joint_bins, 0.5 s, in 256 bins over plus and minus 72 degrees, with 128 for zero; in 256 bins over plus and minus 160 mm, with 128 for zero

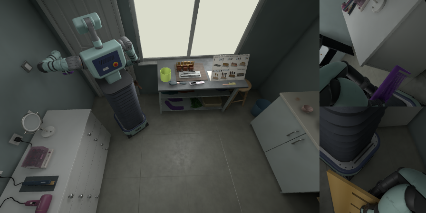R joints 14 24 -42 64 60 -78 -37, 288 -248 679, -15 -55 -82, -1 83 -55, 0, tips 13 33 105, 18 45 106, 4 47 106. L joints 59 65 -66 84 145 -131 -129, 413 351 1016, 7 -24 -97, 91 -38 16, 0, tips 13 -31 104, 18 -41 105, 3 -42 105. Torso joints 386. Base. Camera -1147 208 1996, 47 -32 -82, -61 -80 -4

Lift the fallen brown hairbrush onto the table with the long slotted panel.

128 128 127 127 128 129 128 0 128 128 128 128 128 128 128 128 128 128 128 127 127 128 128 127 0 128 128 128 128 128 128 128 128 128 139 128 128 128
